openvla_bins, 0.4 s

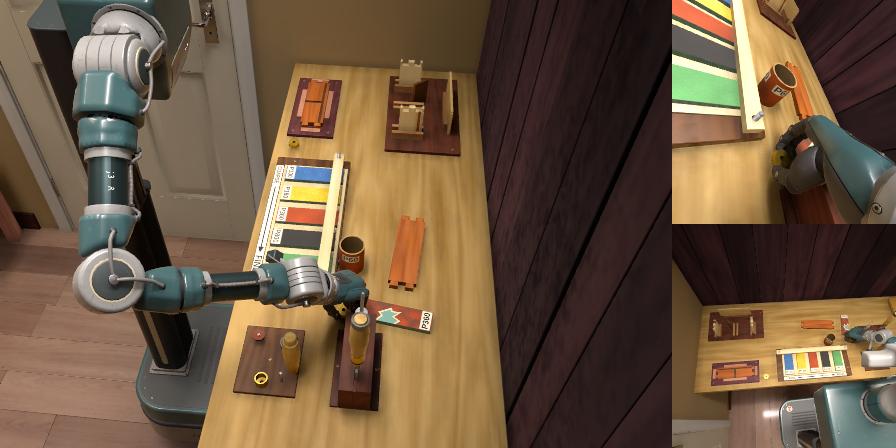R 15 176 1300, 6 71 70, 71 -53 47, 20, tips 15 30 124, 24 65 125, 7 64 125, -10 41 57, -22 41 51. Base. Camera 1094, 0 -68 -74

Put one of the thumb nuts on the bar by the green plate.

128 124 123 128 128 128 12 128 129 127 128 127 128 128 128 128 128 129 128 128 128 128 128 128 128
